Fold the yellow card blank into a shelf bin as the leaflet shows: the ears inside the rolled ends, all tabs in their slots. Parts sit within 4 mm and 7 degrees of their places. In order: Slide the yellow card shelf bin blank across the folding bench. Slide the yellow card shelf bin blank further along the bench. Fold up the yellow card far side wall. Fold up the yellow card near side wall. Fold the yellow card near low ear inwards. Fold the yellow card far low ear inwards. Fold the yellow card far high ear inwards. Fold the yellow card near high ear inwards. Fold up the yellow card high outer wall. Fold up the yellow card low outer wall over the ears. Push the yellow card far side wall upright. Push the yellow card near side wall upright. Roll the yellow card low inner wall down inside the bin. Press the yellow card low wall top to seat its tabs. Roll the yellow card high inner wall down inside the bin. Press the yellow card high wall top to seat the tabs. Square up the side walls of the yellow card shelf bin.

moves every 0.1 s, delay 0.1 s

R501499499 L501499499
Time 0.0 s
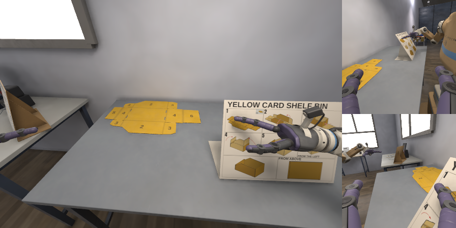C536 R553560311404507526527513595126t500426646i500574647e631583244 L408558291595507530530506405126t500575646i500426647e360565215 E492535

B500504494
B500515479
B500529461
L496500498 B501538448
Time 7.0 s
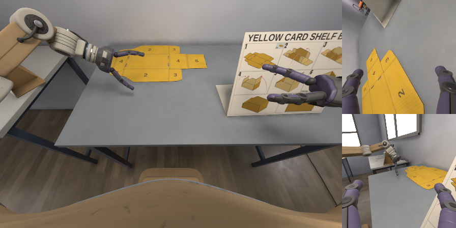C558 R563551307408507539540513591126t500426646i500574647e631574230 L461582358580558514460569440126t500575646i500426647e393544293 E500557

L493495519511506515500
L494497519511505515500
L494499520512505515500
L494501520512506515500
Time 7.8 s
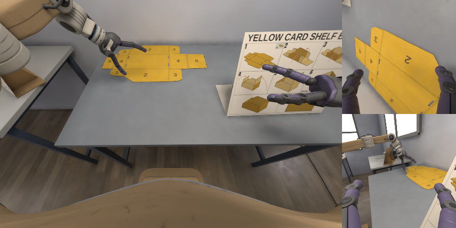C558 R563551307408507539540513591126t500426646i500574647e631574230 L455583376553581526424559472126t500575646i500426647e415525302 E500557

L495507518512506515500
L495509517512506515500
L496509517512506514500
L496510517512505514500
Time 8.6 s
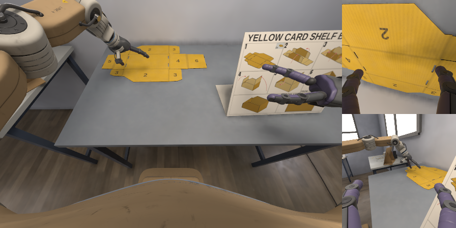C558 R563551307408507539540513591126t500426646i500574647e631574230 L451592393524585547403526502126t500575646i500426647e429528303 E500557

L498514514512506514500
L498515513512505514500
L499514511511505513500
L499508506507503508500
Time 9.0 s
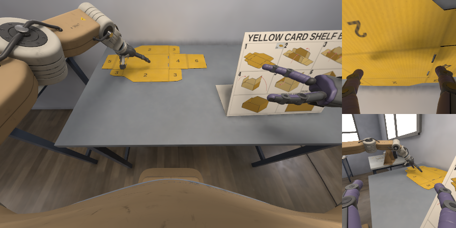C558 R563551307408507539540513591126t500426646i500574647e631574230 L450599400511580559401504513126t500575646i500426647e431533304 E500557

hold
hold
hold
hold
L500511496
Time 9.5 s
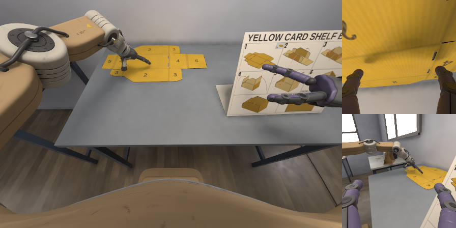C558 R563551307408507539540513591126t500426646i500574647e631574230 L450600401509578562401499515126t500575646i500426647e432535304 E500557

L500521495
L499519491
L498506486
L497502480
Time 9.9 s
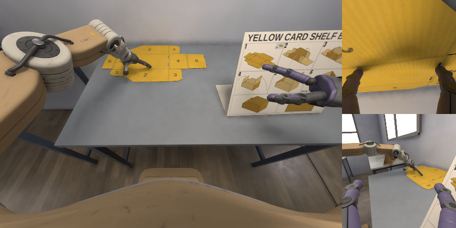C558 R563551307408507539540513591126t500426646i500574647e631574230 L450605401509578563401499515126t500575646i500425646e431538304 E500557

L496501478498501501500
L495501475
L493500470497500501500i500501501
L492500462497500501500i500502501
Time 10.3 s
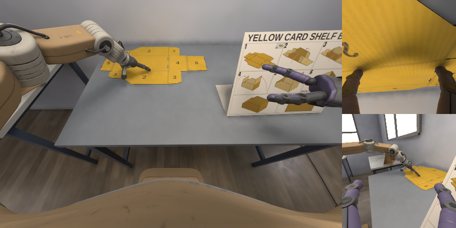C558 R563551307408507539540513591126t500426646i500574647e631574230 L449606393509578562401499515126t500575646i500425646e418533303 E500557

L490500455497501501500e466487491
L490500452496501501500e469489490
L490500451496501501500e472491489
L490500452496501501500e475493489
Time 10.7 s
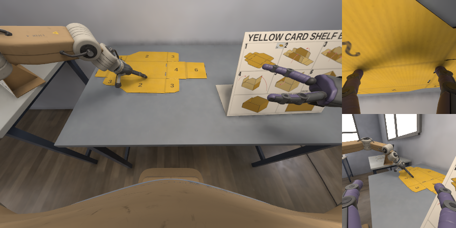C558 R563551307408507539540513591126t500426646i500574647e631574230 L446606376508580559401499515126t500575646i500426647e404528299 E500557

L490501452496501501500e478493489
L490500451496500501500e480493488
L490500451496500501500i500501500e482495489
L490500452e484496490
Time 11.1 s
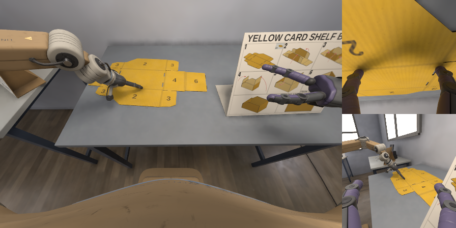C558 R563552307408507539540513591126t500426646i500574647e631574230 L443606357508582556401500515126t500575646i500426647e393525293 E500557

L489500451496501501500e486494490
L489500452496501501500
L490500453496500501500
L491500458497500501500
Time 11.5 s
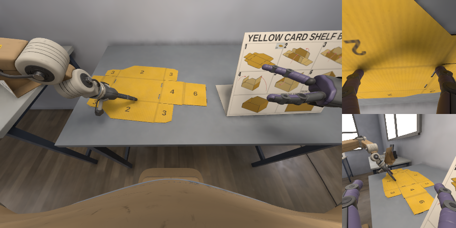C558 R563552307408507539540513591126t500426646i500574647e631574230 L439606337508584553401500515126t500575646i500427647e386523288 E500557

L492500464497500501500
L494500473
L496499481498501501500i500499500
L497494490
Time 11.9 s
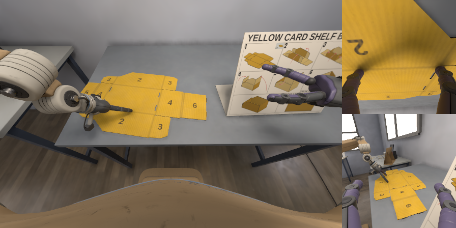C558 R563551307408507539540513591126t500426646i500574647e631574230 L436606323508586551401500515126t500575646i500427647e383522286 E500557

L498487498499500501500t500494500i500506500
L500477508t500488500i500512500e501482496
L500470516t500488500i500511500e499479493
L500478512t500491500i500510500
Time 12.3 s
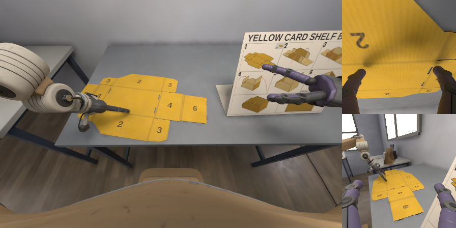C558 R563552307408507539540513591126t500426646i500574647e632574230 L436601322507587549401499515119t500568646i500433647e383518284 E500557

Lt500494500i500511500
L499498500t500495500i500511500
Lt500495500i500511500
Lt500493500i500511500
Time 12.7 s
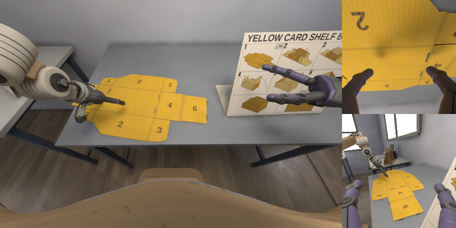C558 R563552307408507539540513591126t500426646i500574647e631574230 L436596325507587549401499516094t500557647i500446647e383514283 E500557

Lt500493500i500504500
Lt500492500i500504500
Lt500492500
Lt500496500i500514499
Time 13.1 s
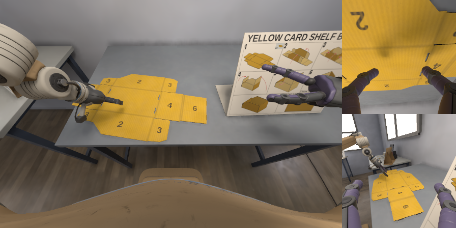C558 R563552307408507539540513591126t500426646i500574647e631574230 L436596325507587549401499515078t500549647i500455647e383514283 E500557

Lt500483498i500533493
Lt500502500i500498500
R499496498 L500497499t500503500
R499492498e500494502 L500492500e498503501
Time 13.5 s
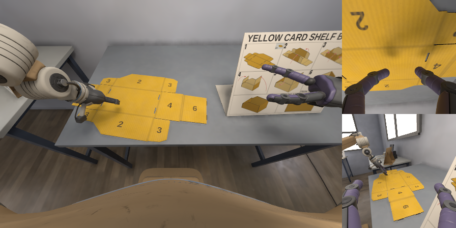C558 R563552307408507539540513591126t500426646i500574647e631574230 L436596325507587549401499515046t500537646i500475644e383514283 E500557

R499486499e499488502 L500486500e496502501
R499481499e499483502 L499482499e497496501
R499477498e500480502 L499478498e498491500
R500473498e501478504 L500472499e498488499
